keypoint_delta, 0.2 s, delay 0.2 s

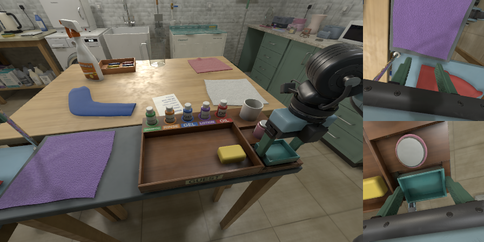R 255 296 219, 0 100 0, 99 0 17, 86. L -388 188 190, 0 100 -1, 16 -1 -99, 49. Base. Head -9 42. Camera 337, 0 67 74, 100 0 0

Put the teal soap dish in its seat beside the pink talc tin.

R500509499504501501495501499 L500500500500500500500500500 B500500500
